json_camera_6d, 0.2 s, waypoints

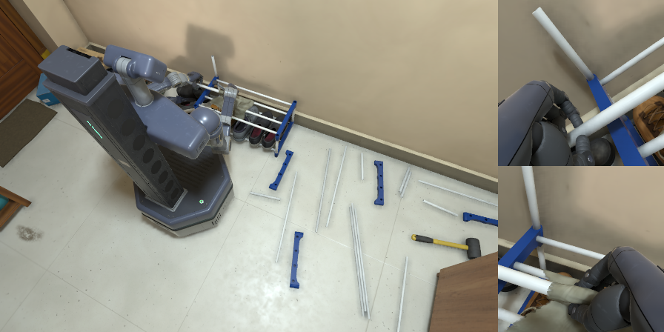R -145 -434 1767, -40 23 89, 44 -80 40, 0, tips 15 37 124, 22 49 125, 5 48 125, -12 48 121, -28 49 109. L -304 -498 1798, 20 32 92, -43 87 -21, 3, tips 18 -34 106, 18 -57 108, 7 -45 62, -10 -42 56, -22 -41 51. Base. Camera 1586, -5 -48 -88
{"right": {"position": [-0.145, -0.434, 1.767], "rotation": [-0.805, -0.549, -0.226, 0.435, -0.805, 0.404], "gripper": 0.000, "thumb": [0.015, 0.037, 0.124], "index": [0.022, 0.049, 0.125], "middle": [0.005, 0.048, 0.125], "ring": [-0.012, 0.048, 0.121], "little": [-0.028, 0.049, 0.109]}, "left": {"position": [-0.304, -0.498, 1.798], "rotation": [0.878, 0.359, -0.315, -0.435, 0.875, -0.214], "gripper": 0.003, "thumb": [0.018, -0.034, 0.106], "index": [0.018, -0.057, 0.108], "middle": [0.007, -0.045, 0.062], "ring": [-0.010, -0.042, 0.056], "little": [-0.022, -0.041, 0.051]}, "base": [0.000, 0.000, 0.000]}

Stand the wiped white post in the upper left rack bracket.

{"right": {"position": [-0.145, -0.434, 1.768], "rotation": [-0.805, -0.548, -0.226, 0.435, -0.805, 0.405], "gripper": 0.000, "thumb": [0.016, 0.050, 0.120], "index": [0.020, 0.041, 0.122], "middle": [0.004, 0.045, 0.124], "ring": [-0.012, 0.049, 0.121], "little": [-0.027, 0.049, 0.109]}, "left": {"position": [-0.327, -0.511, 1.798], "rotation": [0.879, 0.358, -0.316, -0.434, 0.875, -0.215], "gripper": 0.000, "thumb": [0.020, -0.052, 0.095], "index": [0.023, -0.037, 0.095], "middle": [0.007, -0.044, 0.063], "ring": [-0.010, -0.043, 0.056], "little": [-0.021, -0.041, 0.052]}, "base": [0.000, 0.000, 0.000]}
